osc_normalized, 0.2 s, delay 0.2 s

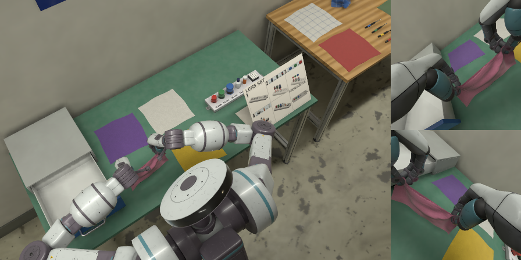R 598 -88 166, -1 0 -100, 97 23 0, 0, tips 23 51 152, 29 70 155, 6 69 153. L 578 96 167, 1 0 -100, -100 7 -1, 0, tips 21 -47 152, 30 -66 154, 6 -63 152. Base. Camera -260 201 1742, 46 -27 -85, -57 -82 -5

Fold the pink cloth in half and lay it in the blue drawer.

[0.068, 0.020, 0.149, 0.001, -0.002, -0.013, 1.00, 0.000, 0.000, 0.000, 0.000, 0.000, 0.000, 0.000, 0.000, 0.000, 0.072, 0.016, 0.147, 0.012, 0.001, -0.013, 1.00, 0.000, 0.000, 0.000, 0.000, 0.000, 0.000, 0.000, 0.000, 0.000, 0.000, 0.000, 0.000]
